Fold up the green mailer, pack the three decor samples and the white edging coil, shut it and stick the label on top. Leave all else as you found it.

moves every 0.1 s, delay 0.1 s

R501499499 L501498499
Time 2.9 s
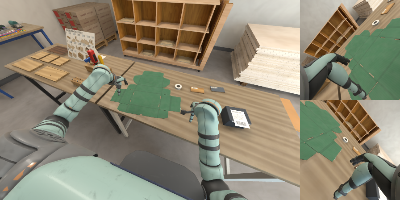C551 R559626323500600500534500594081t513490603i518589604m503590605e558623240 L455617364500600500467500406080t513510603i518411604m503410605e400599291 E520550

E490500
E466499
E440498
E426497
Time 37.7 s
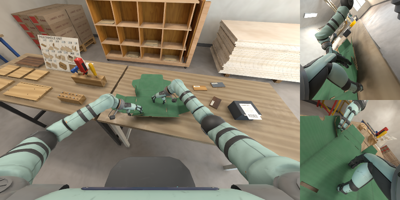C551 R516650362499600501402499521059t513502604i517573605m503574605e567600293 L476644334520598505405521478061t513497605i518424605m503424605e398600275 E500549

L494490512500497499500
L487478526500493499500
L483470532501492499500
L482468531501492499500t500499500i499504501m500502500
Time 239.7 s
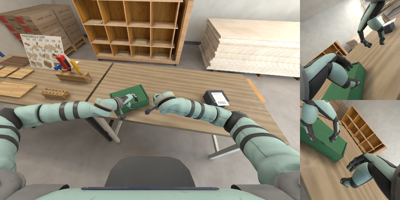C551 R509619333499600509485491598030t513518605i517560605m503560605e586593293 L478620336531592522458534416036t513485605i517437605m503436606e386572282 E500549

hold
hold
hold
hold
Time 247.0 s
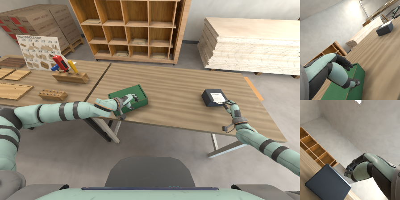C551 R619630342496550587498413550000t513538603i518544605m504544606e629585235 L478621335531593522458534416036t513485605i517437605m503436606e385572281 E500549

R501480474t504528484i498479489
R501476474
R501472473
R501469471
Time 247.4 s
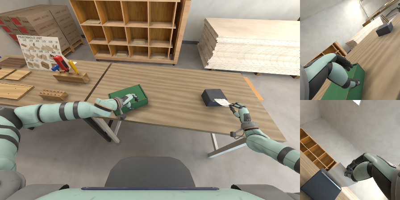C551 R620620330496550586498414550000t513538603i518544605m504544606e634568225 L478621336531593522458534416036t513485605i517437605m503436606e385572282 E500549

R500467470
R500467471
R499478481
hold
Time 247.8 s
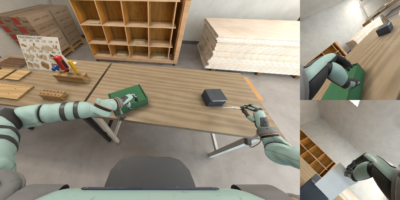C551 R620608319496550586498414550000t513538603i518544605m504544606e636551223 L478620336531593522458534416036t513485605i517437605m503436606e385572282 E500549

R500497499
hold
R498498499 L499498499
R481498504500499500500 L494498501499498499500
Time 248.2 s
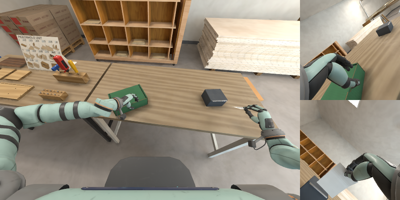C551 R620606317496550587498413550000t513538603i518544605m504544606e636548223 L478621336531593522458534416036t513485605i517437605m503436606e386572282 E500549

R460498510500497500500t504527484i498479487e501519502 L487499504497495497500
R449498514500496500500 L484499506497493496500
R446498515500496500500 L483499506497493497500
R446498514500495499500 L484499505496494497500
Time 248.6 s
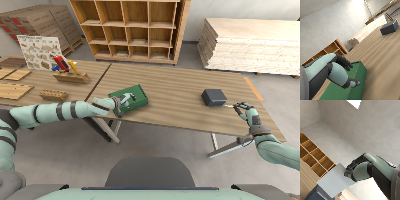C551 R603606322493550586496413550000t513537603i518544605m504544606e635561224 L473620338533592521466532411036t513485605i517437605m503436606e383571279 E500549

R447498514500495500500 L485499505497494497500
R447498514500495500500 L484498506497493497500
R446498513500495500500 L484498506497493496500
R446498514500495500500 L484499506496493496500
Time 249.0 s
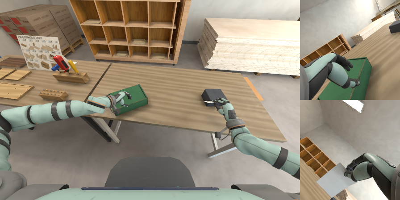C551 R580606329488549586493413549000t513537603i518544605m504544606e631580229 L466620341536591519477528407036t513485605i517437605m503436606e380570276 E500549

R446498514499495500500 L484499506496493497500
R447499514499495500500 L485499506497494497500
R447499514500495500500 L484500505497494497500
R446499514500495500500 L484499505497493497500
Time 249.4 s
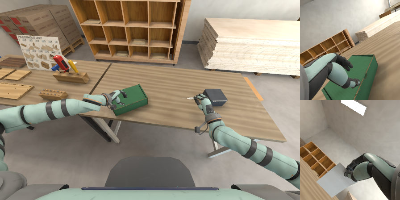C551 R556606335482550585490413549000t513537603i518544605m504544606e622596242 L459621344539591517488524404036t513485605i517437605m503436606e379568274 E500549

R447498514500495500500 L485498506497493497500
R447498514500495500500 L485499506496493497500
R447499514499496500500 L485499505496493497500e497493498
R447499514499496500500 L485499505497494496500e497493498
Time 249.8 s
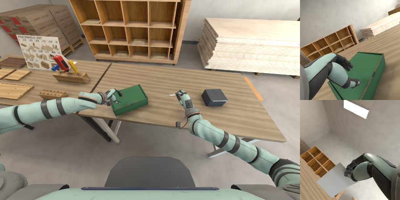C551 R536606341477549584487413547000t513537603i518544605m504544606e612604253 L453621346541590517498519402036t513485605i517437605m503436606e378567273 E500549

R447499514500495500500 L485499506497494496500
R448500514500495500500 L485499506497493497500
R448499514499496500500 L485498505497493497500
R448499514499496500500 L485498505496493497500
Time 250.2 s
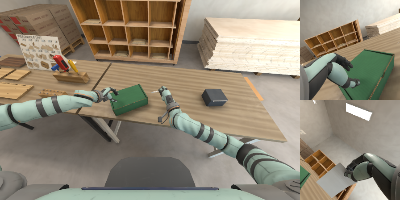C551 R512606348472549582484413547000t513537603i518544605m504544606e595610267 L447621349544588516509514401036t513485605i517437605m503436606e376564271 E500549

R447499514500495500500 L486498505496493497500
R448499513500495500500 L486499506497494497500
R448499513500496500500e454496519 L486499506497494497500
R448499514500496500500e453493517 L486499505497493497500
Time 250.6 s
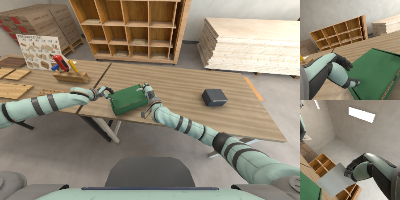C551 R489606354467550580481413546000t513537603i518544605m504544606e576611278 L440621352547587516519508402036t513485605i517437605m503436606e376562270 E500549

R449499514500496500500e454489517 L486498505497493497500
R457503511499496500500e460489513 L488498504497495497500
R467507509499497500500 L491498503498496498500
R480512505500498500500 L496498501499497499500
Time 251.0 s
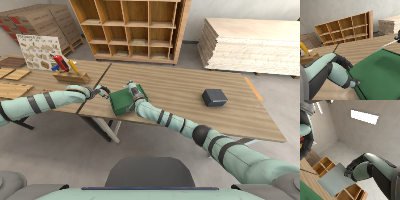C551 R467607360463550578479413545000t513537603i518544605m504544606e557608285 L434621354550585516529501404036t513485605i517437605m503436606e375560269 E500549

R493518500 L499499500
R502519494t503526485i498479487
R506517488
R508515486 L506499501
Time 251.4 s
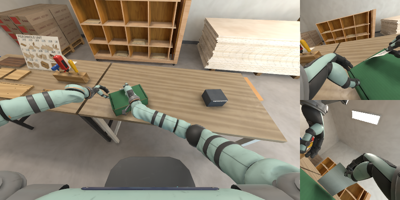C551 R462614361462550578478413545000t513537603i518544605m504544606e551608284 L432621355551585517531500405036t513485605i517437605m503436606e375560269 E500549

R507513487 L511500504
R506513490 L518501507
R505512492 L524503510
R504511493 L526505512
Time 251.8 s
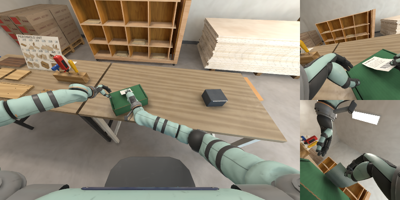C551 R465622356462550578478413545000t513537603i517544604m504544606e554612279 L438622358551585517531500405036t513485605i517437605m503436606e379564275 E500549

R504509493 L526505511
R503508494 L526507510
R503507495 L525509510e518512518
R502506496 L522510509e518511516
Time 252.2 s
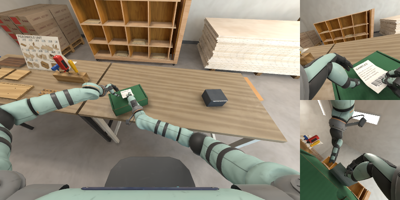C551 R466626353462550578478413545000t513537603i517544604m504544606e554613277 L448626363551585516531500405036t513485605i517437605m503436606e384570280 E500549

R502504497 L519511508
R502501497 L514511506
L510511503
L506510500501499501500m500498501
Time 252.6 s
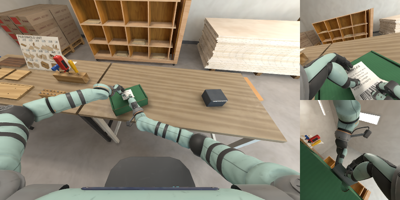C551 R466629352462550578478413545000t513537603i517544604m504544606e555614277 L456631367551585517531500405035t513485605i517437605m503438604e391574285 E500549

L504508498503497502500
R500498500 L503507497504496502500m499494504
L503507498504497501500m499493504
L502507499503498500500m499493504
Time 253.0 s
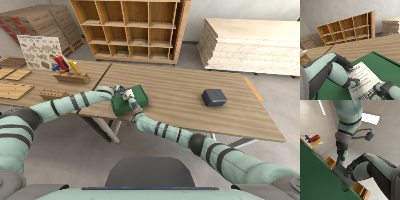C551 R466629353462550578478413545000t513537603i517544604m504543606e554614278 L456631368548585524535507406033t513485605i517437605m504440603e392579285 E500549

Lm499492504
L502507500m499491504
hold
R501499501 Lt499502500m498490504
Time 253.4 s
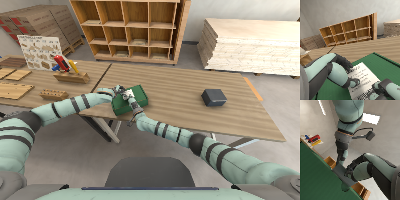C551 R466629353462550578478413545000t513537603i517544604m504543606e554613278 L457631368547584527536510407033t513484605i517437605m504440604e392580285 E500549

Lm498489504
hold
Lm498488504
Rt504525486i499480488 Lm498487504
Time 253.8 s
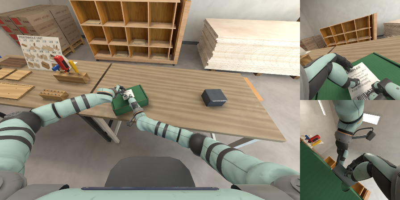C551 R466629353462550578478413545000t513537603i517544604m504543606e554613278 L457631368547584527536510407033t513484604i517437605m504439604e392581285 E500549

Rt502513495i499490495m500493496 Lt500503500
Rt500499500i501500500m500501500 Lm498486504
Rt500498500i501501500 Lm498485504
Rt500498500i501502500m500502500 L502507501498500500500t500503500
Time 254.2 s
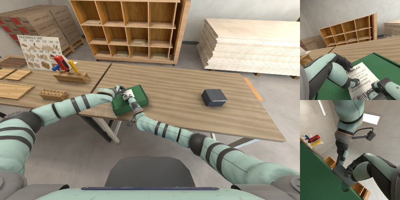C551 R466629353462550578478413545000t513536604i517545605m503544606e554613278 L457631368547584528536510407034t513484604i517437605m504439604e392581285 E500549

Rt500498500i500502500m500502500 Lm498484504
Rt500497500i500503500m500503500
Rt500492500i500506500m500507499 Lm498484504
Rt500491500 Lm498484504
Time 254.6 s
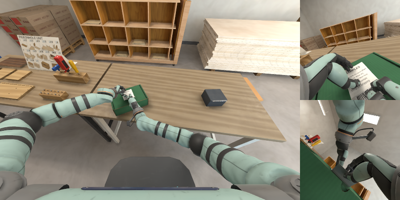C551 R466629353462550578478413545001t513533604i518547605m504547606e554613278 L457631368546584528537510408036t513486604i517437605m503438604e392581285 E500549

R501500501t500491501i500504501 Lm498483504
Rt500493501 L501508501t499500500
R502499497t500493500i500503500m500503500 Lt500499500m498483504
R505498492i500502500
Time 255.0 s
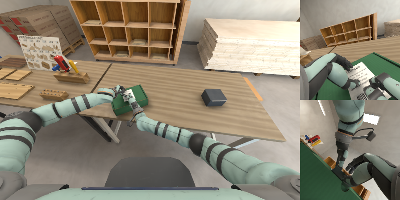C551 R466629353462550578478413545016t513524604i518553605m503552605e554614279 L457631368546584528537510408037t513487604i517437605m503437605e392581285 E500549

R507497487 Lt500498500m498483504
R509496483i500502500m500502500 Lm497482504
R515493484t500494499i500506500m500506500 Lm497481504
R522490487
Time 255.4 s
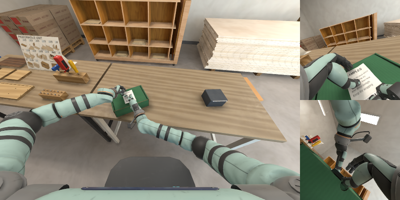C551 R468629348462550578478413545023t513519604i518555605m503555605e558616274 L457631368547584528536510407036t514485604i517437605m504438605e392581284 E500549

R529488494t500498500 Lm496483503
R535486500t500502500
R528489502t500503501 Lm496486502
R512495502 Lm496487502
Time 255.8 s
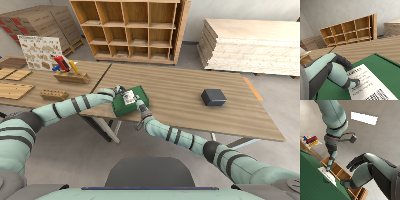C551 R481623345462550578478413545032t513516604i518560605m503561605e571617272 L457631368547584528536511407037t513485604i517437605m504434606e392581285 E500549

hold
Lm496488502
hold
Lm496488502
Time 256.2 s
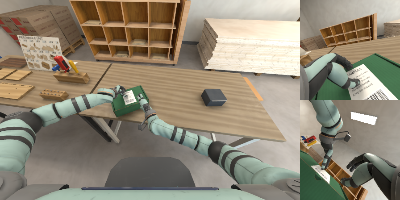C551 R484622345462550578478413545030t513518605i518560605m503561605e573617271 L457631368546584528536511407037t513485604i517437605m504434606e392581285 E500549

R500500503 Lm496488502
R500501504 Lm496489502
R500502504 Lm496489503
hold
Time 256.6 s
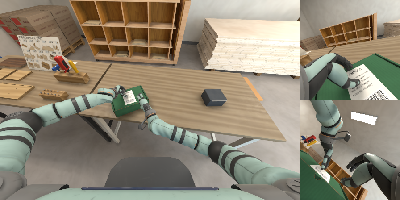C551 R484622346462550578478413545030t513518605i518560605m503561605e573617271 L457631368547584528536511407036t513485604i517437605m504435605e392581285 E500549

Lm496490503
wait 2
L499498501m496490503
L499490501m496491503
L499490501
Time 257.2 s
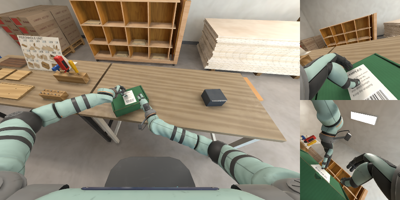C551 R484623345462550578478413545030t513518605i518560605m503561605e573617271 L457630368546584527536510407039t513485604i517437605m501428608e392580285 E500549

Lm502506498
R501498497 Lm503509497
Lm503509497
Lm502505499
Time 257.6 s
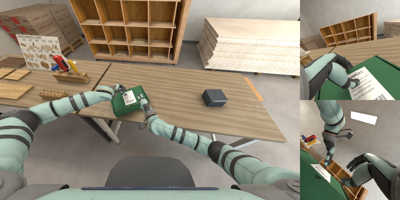C551 R484623345462550578478413545030t513518605i518560605m503561605e574617270 L457628367547584526536509407038t513485604i517437605m502431606e392579284 E500549

hold
L501500500
L502500500
hold
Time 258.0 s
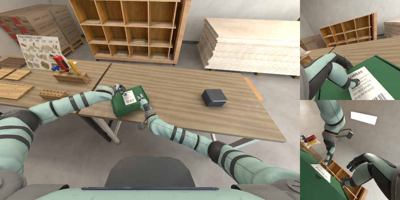C551 R484623345462550578478413545030t513518605i518560605m503561605e574617270 L457629367547584526536508407036t513485604i517437605m504436605e392579284 E500549

hold
hold
L506499491498504499500
L512499482496506499500
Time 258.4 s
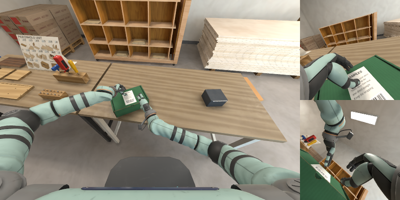C551 R484623345462550578478413545030t513518605i518560605m503561605e574617270 L458629367547584525536508407035t513485604i517437605m504436605e392579284 E500549

L513495477497504500500
L512493476499502500500
L508499483
L504508492e501504499
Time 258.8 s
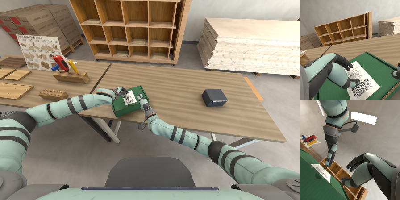C551 R484623345462550578478413545030t513518605i518560605m503561605e574617270 L463628357549585520531505405035t513485604i517437605m504436605e390579282 E500549

L502513497
L501514499
L500509499501499500500
L501507498502498501500
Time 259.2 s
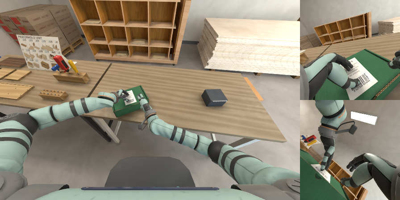C551 R484623345462550578478413545030t513518605i518560605m503561605e574617271 L463632357549584522531507405035t513485604i517437605m505437604e390581282 E500549

L501506498502497501500
R500499501 L501506499502497501500m498499502
Lm498499502
hold
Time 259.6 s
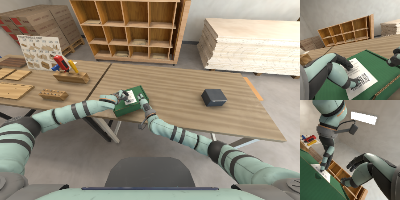C551 R484623346462550578478413545030t513518605i518560605m503561605e573617271 L463632357547584527534511407035t514484604i517437605m505437604e391584281 E500549

Lt499501501
Lt498501501m497499502
L500504499
R501499501 L500495499499500500500t498502500
R504498503t500497500i500503500m500503500 L497483497499500501500t498505500i500498500m497497502
R513494511t500492500i500509500m500508500 L488474491498502503500t500509500i500492500m498491501
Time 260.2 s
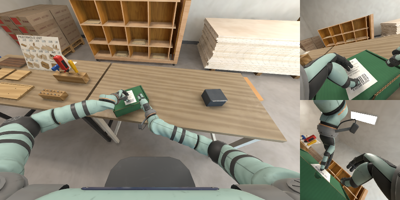C551 R484623346462550578478413545030t513518605i518560605m503561605e574617270 L463630356547585526533511406036t512485605i517437605m503436606e391583280 E500549

R524490518500501500500t500486500i500514500m500513500 L480473482498503506500t501511500i500488500m501489499
R531488523t500487500i500512500m500512500 L475475477497504508500e477466489
R534487526500501500500 L473475475497505509500e478462487
R535488528 L472476475496505510500
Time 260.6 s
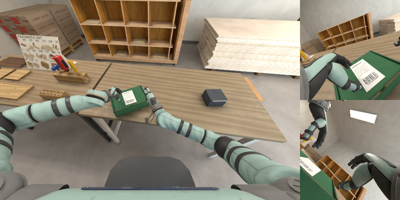C551 R495619355462550578478413545056t513505605i518574605m503573605e581613274 L453619349539589521528510405057t513495605i518426606m503425606e383572277 E500549

R535488529501502500500 L471476476496504510500
R535488529 L471477475496504510500
R533488526500501500500 L473478477497505509500
R520492515 L484485485498503506500
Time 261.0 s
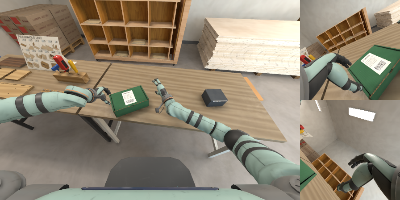C551 R510614368464550579479413545060t513503605i518575605m503575605e589606278 L440610338527595515520509402059t513497605i518425605m503424606e374556268 E500549

R507497504500501500500 L495494494
L499498499
hold
hold
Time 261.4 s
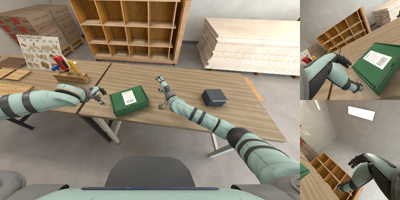C551 R514613371464550579480413546060t513503605i518575605m503575605e592603280 L437608336524596513518509402059t513497605i517425605m503424606e372551264 E500549

hold
R501498497
R501497496 L501498498
R501497496
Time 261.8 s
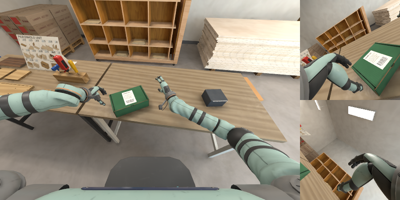C551 R514613370464550579480413546060t513503605i518575605m503575605e592603279 L437608335524596513518509402059t513497605i517425605m503424606e372551264 E500549

hold
L501498499
hold
hold
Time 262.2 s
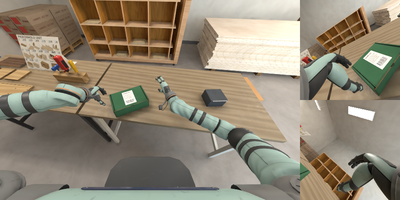C551 R514613370464550579480413546060t513503605i518575605m503575605e592603279 L437608335524596513518508402059t513497605i517425605m503424606e372551264 E500549

hold
hold
hold
hold
